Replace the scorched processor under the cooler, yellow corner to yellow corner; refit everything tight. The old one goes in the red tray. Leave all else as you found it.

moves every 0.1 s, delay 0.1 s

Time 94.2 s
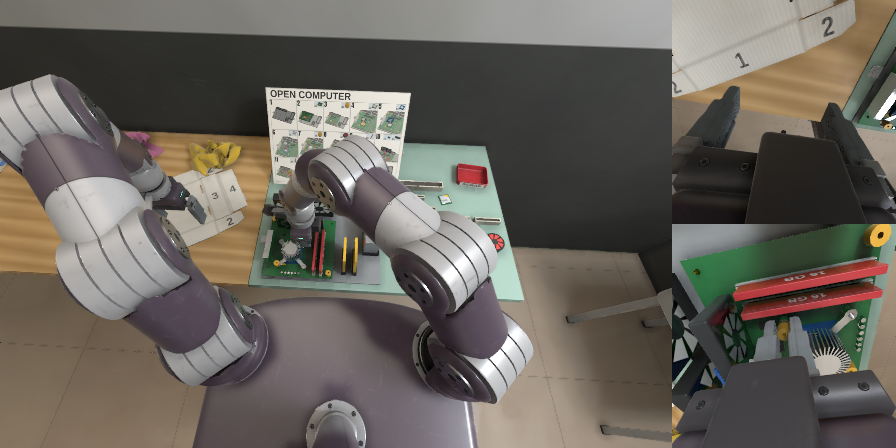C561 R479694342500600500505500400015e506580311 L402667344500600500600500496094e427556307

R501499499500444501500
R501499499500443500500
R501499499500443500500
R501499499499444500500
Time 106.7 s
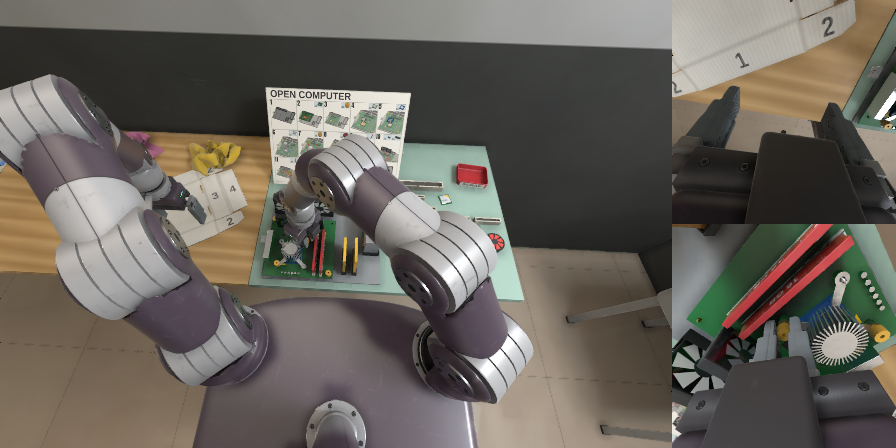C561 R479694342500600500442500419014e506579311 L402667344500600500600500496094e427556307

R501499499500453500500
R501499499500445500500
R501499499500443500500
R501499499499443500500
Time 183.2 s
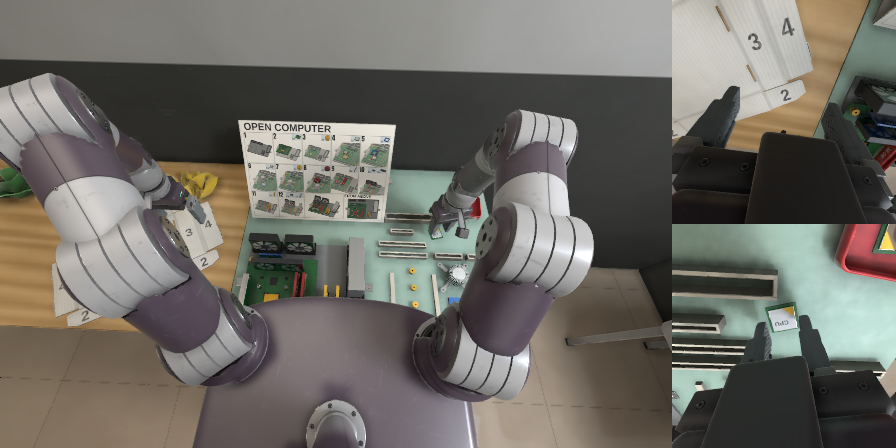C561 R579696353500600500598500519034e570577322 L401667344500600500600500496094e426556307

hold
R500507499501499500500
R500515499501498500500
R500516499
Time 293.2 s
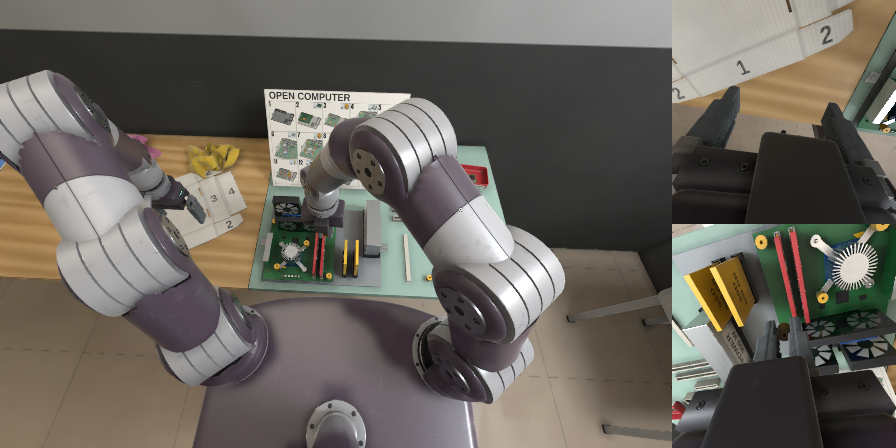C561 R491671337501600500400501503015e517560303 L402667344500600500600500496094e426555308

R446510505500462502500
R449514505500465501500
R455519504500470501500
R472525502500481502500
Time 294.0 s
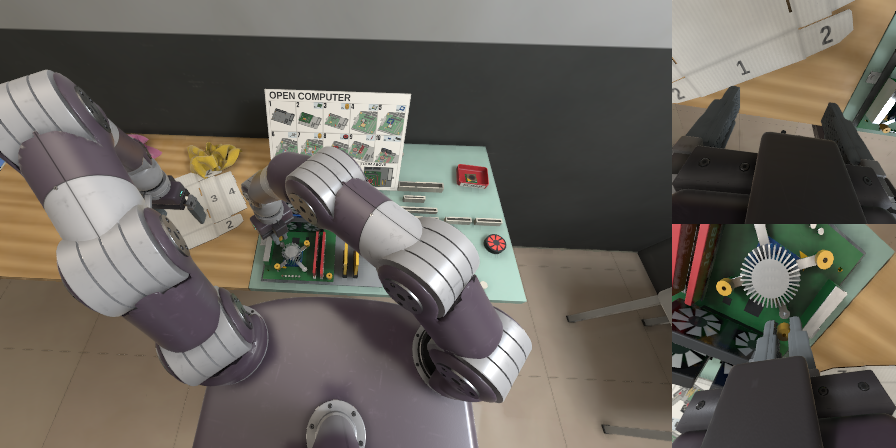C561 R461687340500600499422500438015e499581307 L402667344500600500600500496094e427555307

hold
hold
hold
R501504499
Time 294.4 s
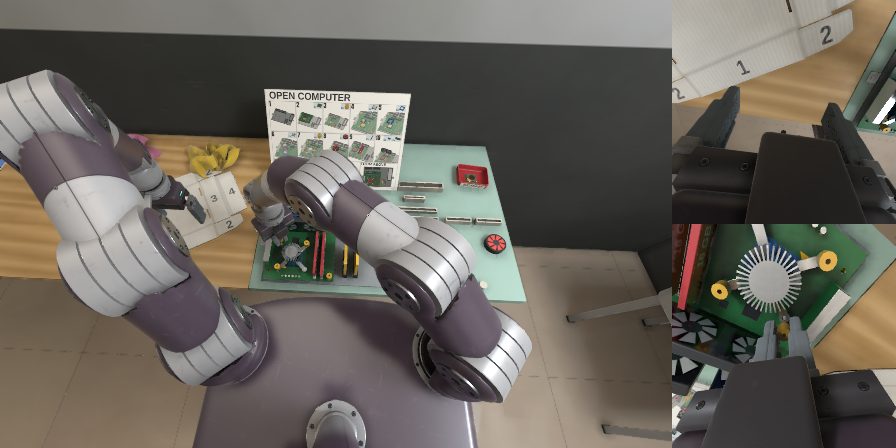C561 R461689340500600500422500438015e498583307 L402667344500600500600500496094e427555308

R500509498
R500510498
R500508499501500500500
hold
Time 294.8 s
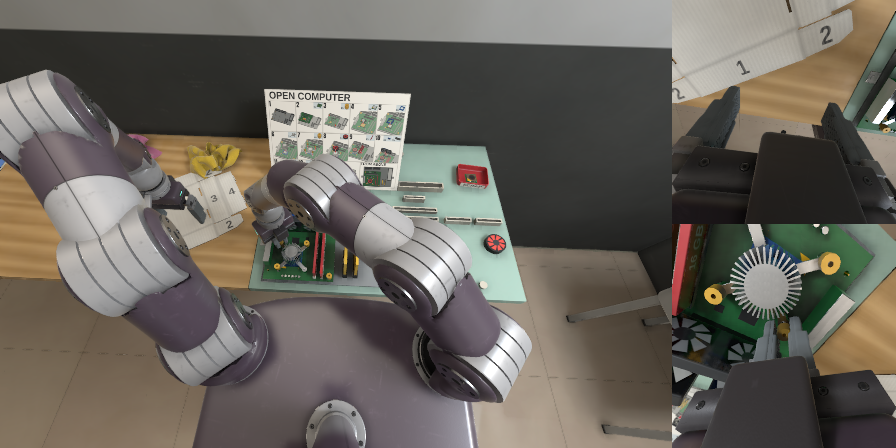C561 R461693340500600500422500438015e497586308 L402667344500600500600500496094e427555308

R501501499
hold
hold
R501501499500522500500
R501501499500544500500
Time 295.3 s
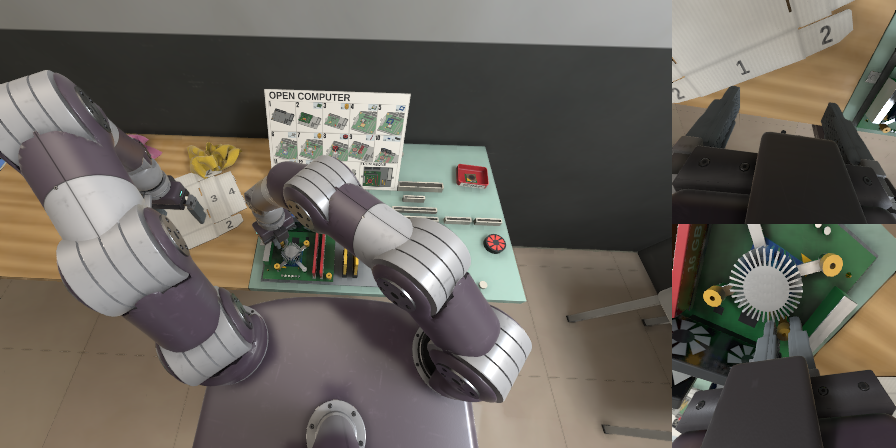C561 R461693340500600500420500440015e497586308 L402667344500600500600500496094e426555308

R500500499500553500500
R500500499500554500500
R500500499501554500500
R500500499501554500500
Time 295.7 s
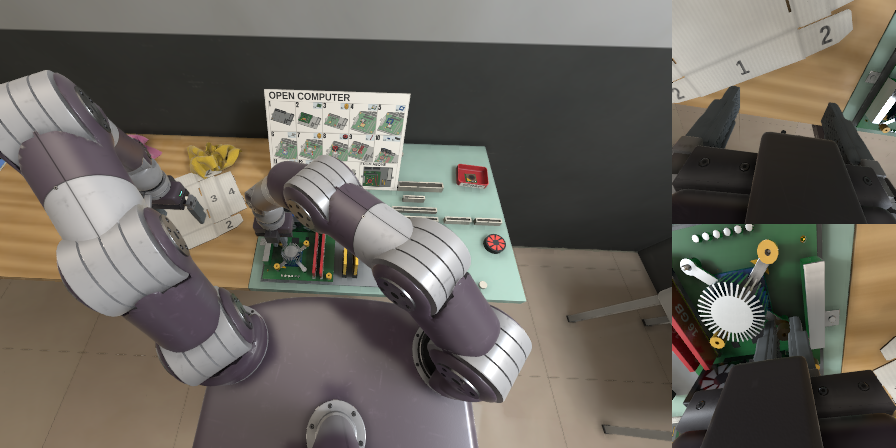C561 R460693340500600500403500523015e497586308 L402666344500600500600500496094e426555308

R500500499500554500500
R500500499500554500500
R499500499500554500500
R499500499500555500500
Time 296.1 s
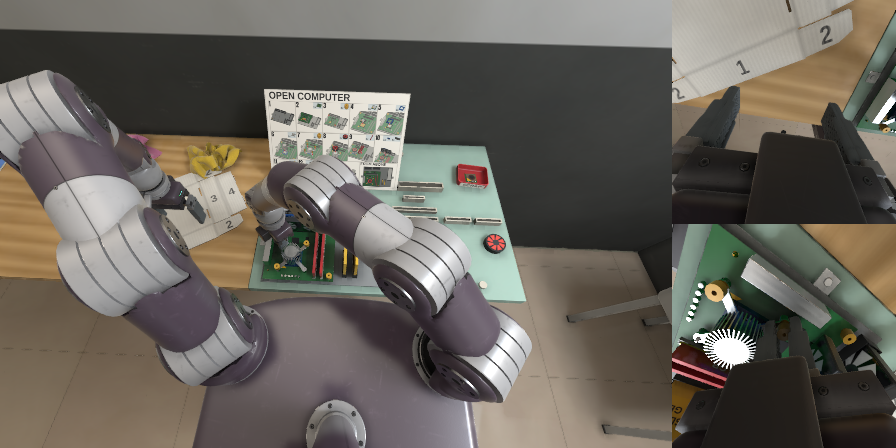C561 R461693340500600500439500579015e497586308 L402666344500600500600500496094e426555308

R499500499500555500500
R499500500500554500500
R499500500500554500500
R499500500500554500500
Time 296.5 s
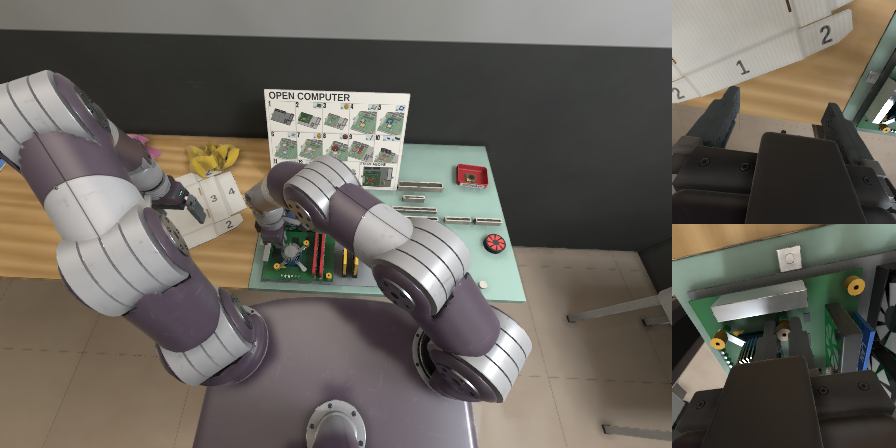C561 R461693340500600500514500599015e497586308 L402666344500600500600500496094e426555308

R499500500500554500500
R499500500501554500500
R499500500501554500500
R499500501501554500500
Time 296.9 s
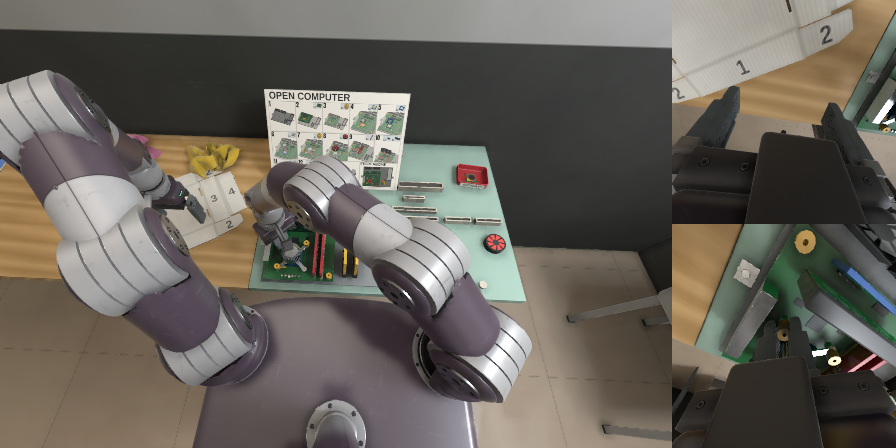C561 R461693340500600500580500559015e497586308 L402666344500600500600500496094e426555308

R499500501501554500500
R500500501501554500500
R500500501501555500500
R500500501501555500500
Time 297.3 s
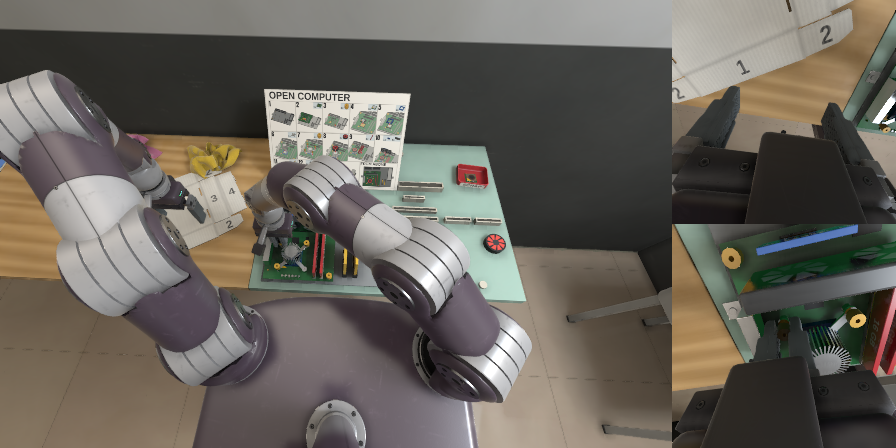C561 R461693340500600499597500474015e497586308 L402666344500600500600500496094e426555308

R500500501501554500500
R500500501501554500500
R500500501501554500500
R501500500501554499500
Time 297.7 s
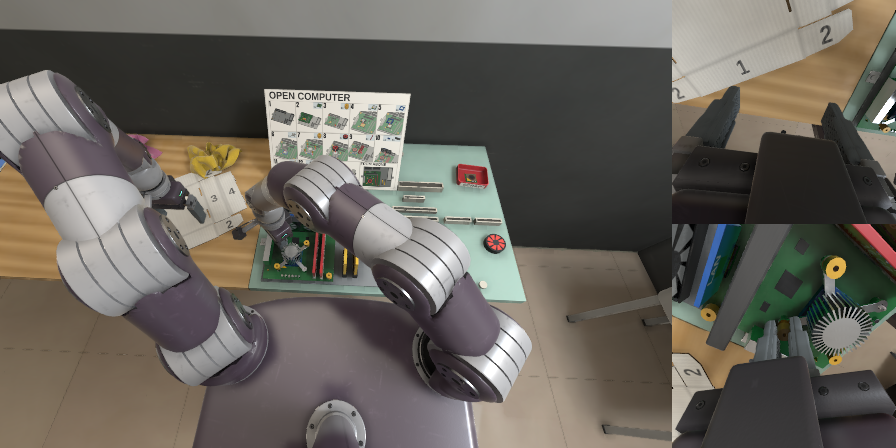C561 R460693340500600499558500418015e497586308 L402666344500600500600500496094e426555308

R501500500501554499500
R501500500501554500500
R501500500501554500500
R501500500500550500500
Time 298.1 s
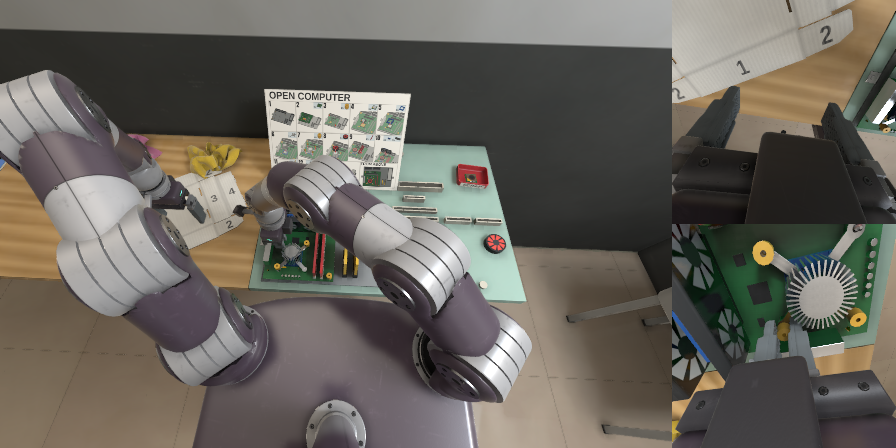C561 R461693340500600500473500404014e497586308 L402667344500600500600500496094e427555308

R501500500500532500500
R501500500500513500500
hold
hold
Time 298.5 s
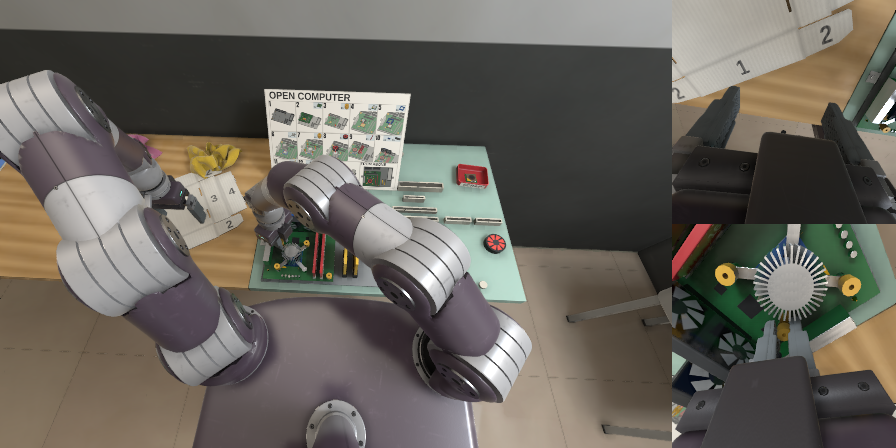C561 R461693340500600500447500415014e497586308 L402666344500600500600500496094e426555308

R501500499500495500510
R501500499500487500506
R501500499500470500500
R501498499500454500500
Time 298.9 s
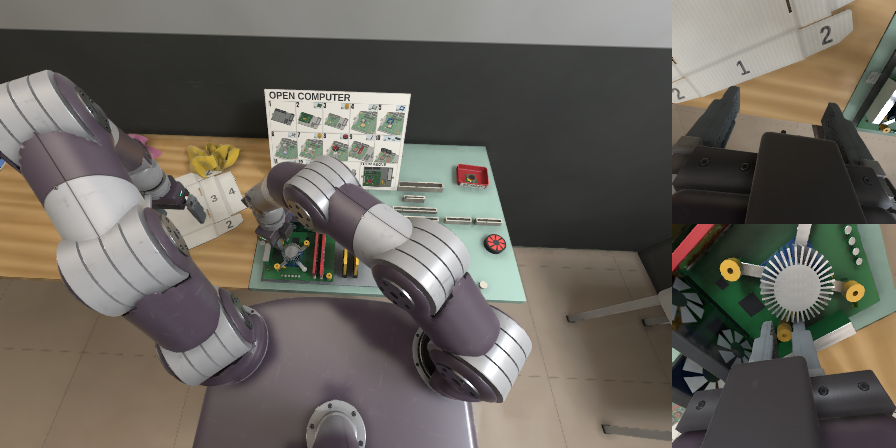C561 R461694340500600500467500406020e497586308 L402667344500600500600500496094e427555308

R501498499500446500500
R501499499500444500500
R501499499500443500500
R501499499499443500500
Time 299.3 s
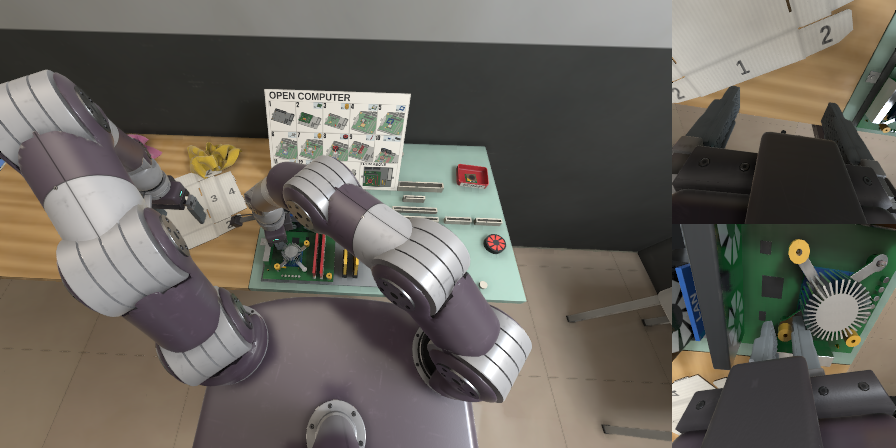C561 R461693340500600500537500407020e497586308 L402666344500600500600500496094e427555308

R501499499499444501500
R501499499500444501500
R501499499500444500500
R500499499500443500500
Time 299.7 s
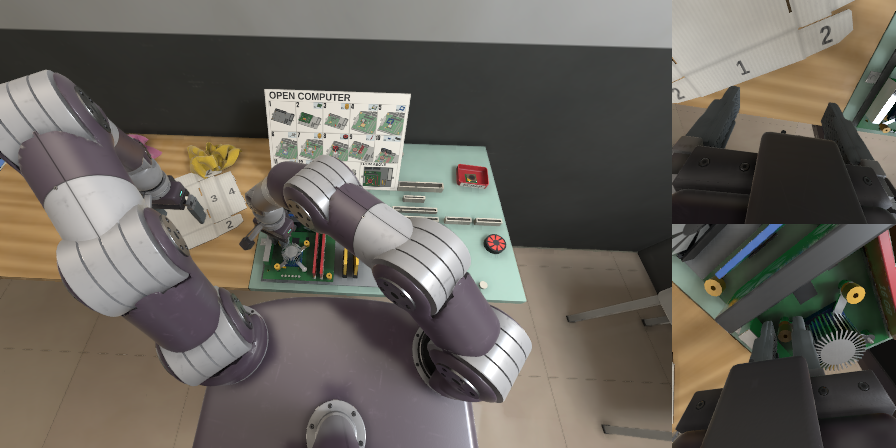C561 R461693340500600500594500465020e497586308 L402667344500600500600500496094e427555308

R500499499500443500500
R501499499500444500500
R501499499499444500500
R501499499499444500500
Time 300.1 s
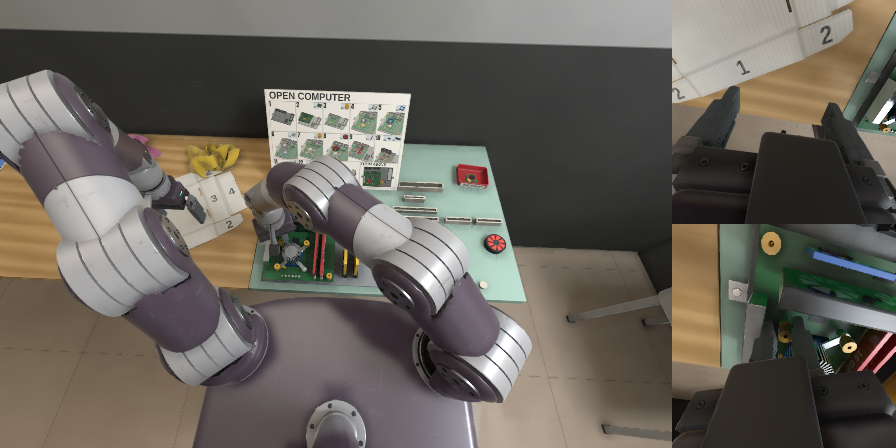C561 R461693340500600500583500555020e497586308 L402667344500600500600500496094e427555308

R501499499500443500500
R501499499500443501500
R501499499500444501500
R501499499500444500500
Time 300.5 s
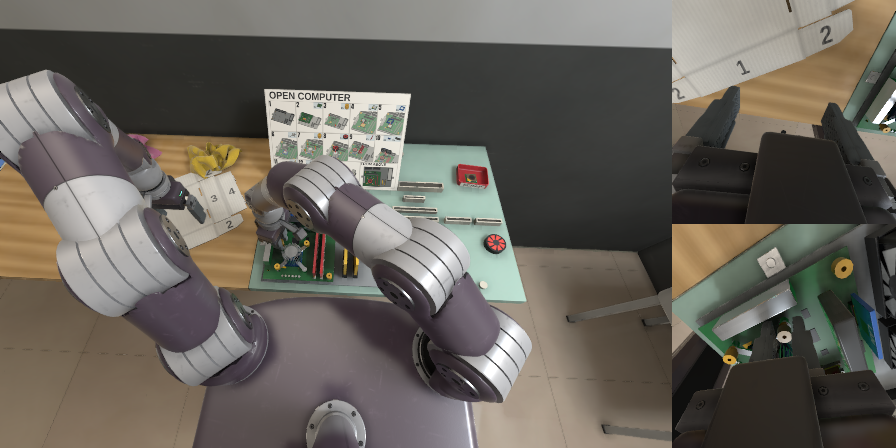C561 R461693340500600500525500597020e497586308 L402667344500600500600500496094e427555308

R501499499500444500500
R501499499500443500500
R501499499500443500500
R501499499500444500500
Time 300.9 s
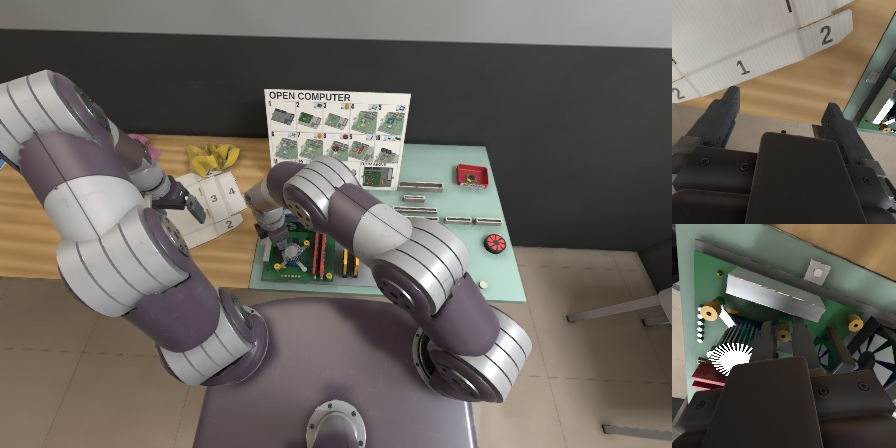C561 R461693340500600500444500583020e497586308 L402667344500600500600500496094e427555308

R501499499500444501500
R501500499500443501500
R501499499500443500500
R501499499500444500500
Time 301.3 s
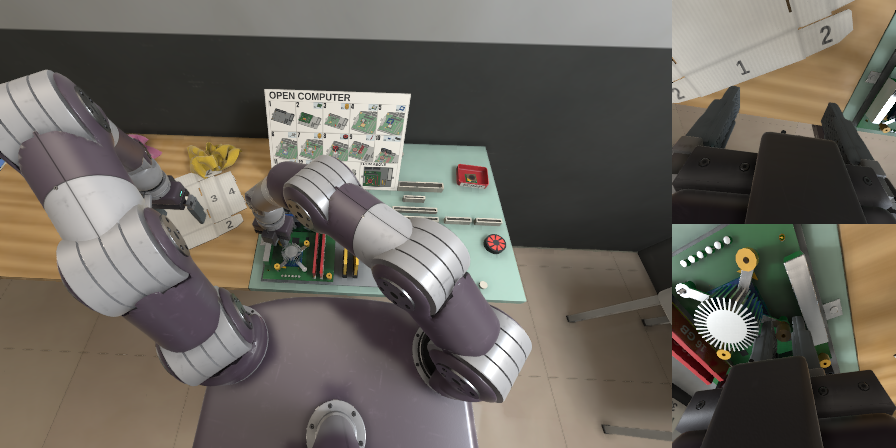C561 R461693340500600500400500504020e497586308 L402667344500600500600500496094e427555308

R501499499500444500500
R501499499500448501480
hold
R500499499500500500500
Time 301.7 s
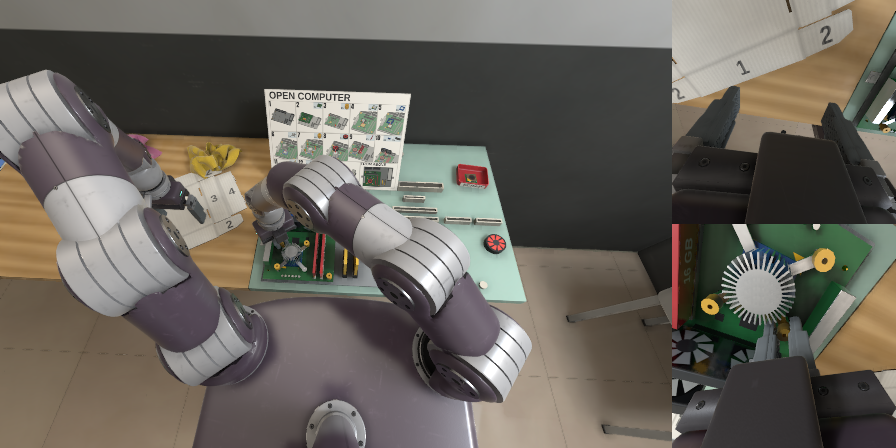C561 R461693340500600500418500442015e497586308 L402667344500600500600500496094e427555308

R500499499500527500500
R500499499500547500500
R500499499500556500500
R500499499501557500500
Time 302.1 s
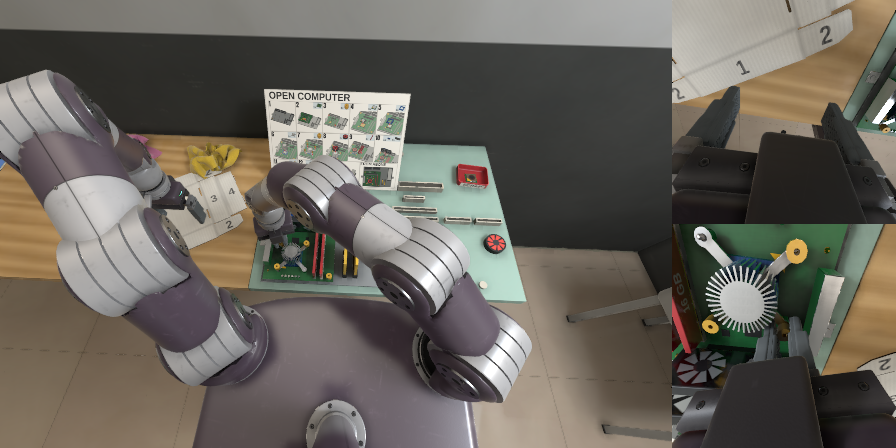C561 R461693340500600500400500495014e497586308 L402666344500600500600500496094e426555308

R500499499501557500500
R500499499500557500500
R500499499500557500500
R500499499500557500500
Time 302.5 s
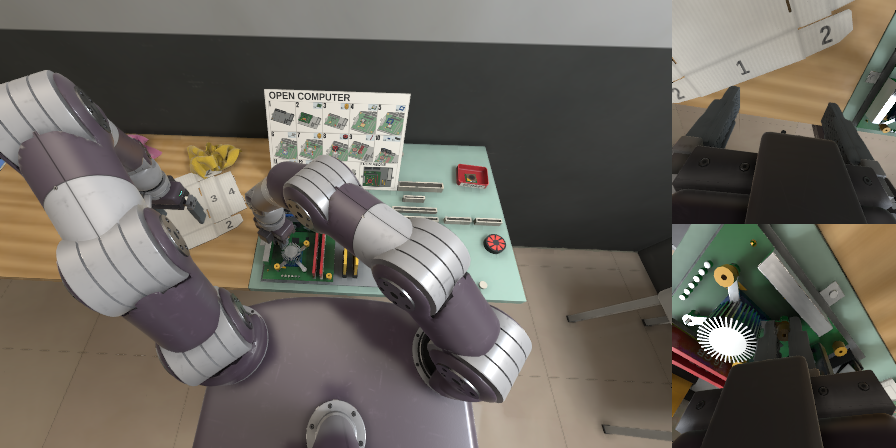C561 R461693340500600500429500570014e497586308 L402666344500600500600500496094e426555308

R499499499500557500500
R499499499500557500500
R499499500500557500500
R499499500500557500500
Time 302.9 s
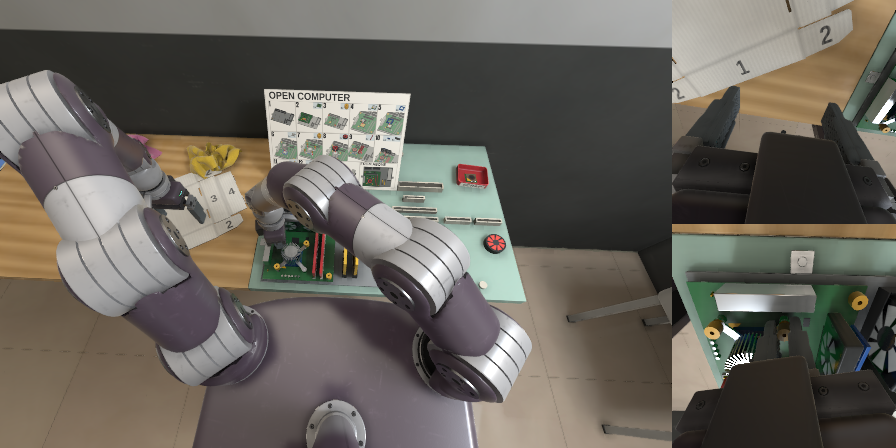C561 R461693340500600500494500600014e497586308 L402666344500600500600500496094e426555308

R499499500501557500500
R499499500501557500500
R499499500501557500500
R499499500501557500500
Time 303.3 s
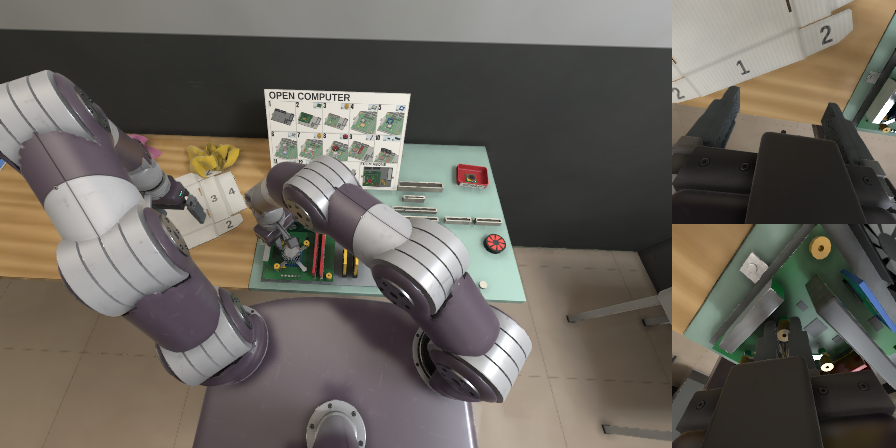C561 R461693340500600500577500563014e497586308 L402666344500600500600500496094e426555308

R499499500501557500500
R500499501501558500500
R500499501501557500500
R500499501501557500500
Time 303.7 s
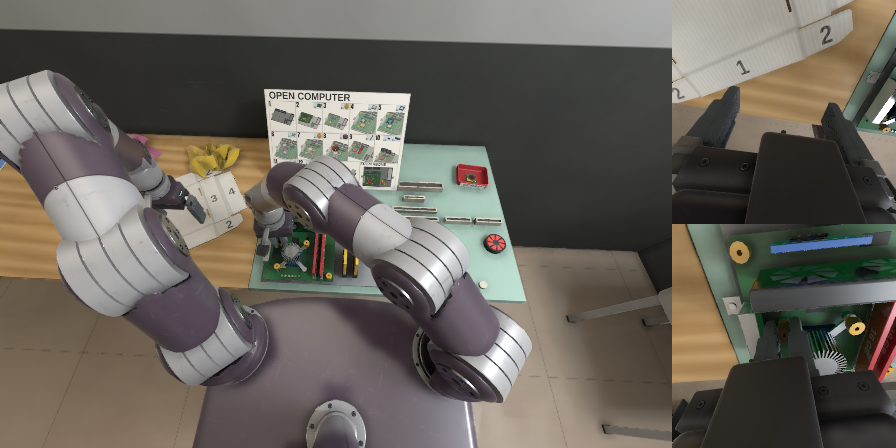C561 R461693340500600500599500485014e497586308 L402666344500600500600500496094e426555308

R500499501501557500500
R500499501501557500500
R500499500501557500500
R500499500501558500500
